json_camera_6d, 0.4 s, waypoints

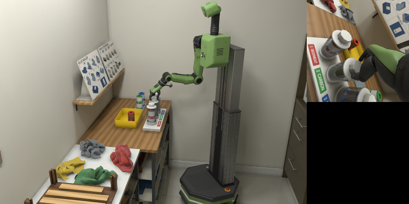R 5 -27 2629, -12 80 59, -90 16 -40, 25, tips 17 20 124, 14 75 125, 7 44 63, -10 42 56. Base. Camera 1141, -1 -93 -37
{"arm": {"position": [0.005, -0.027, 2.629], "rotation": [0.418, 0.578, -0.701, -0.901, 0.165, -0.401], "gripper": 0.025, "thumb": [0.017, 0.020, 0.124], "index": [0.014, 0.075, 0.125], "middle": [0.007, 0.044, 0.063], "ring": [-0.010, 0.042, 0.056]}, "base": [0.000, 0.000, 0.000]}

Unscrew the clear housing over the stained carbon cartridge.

{"arm": {"position": [0.002, -0.027, 2.627], "rotation": [0.474, 0.604, -0.641, -0.867, 0.192, -0.460], "gripper": 0.010, "thumb": [0.015, 0.065, 0.105], "index": [0.023, 0.025, 0.100], "middle": [0.007, 0.045, 0.063], "ring": [-0.010, 0.042, 0.056]}, "base": [0.000, 0.000, 0.000]}
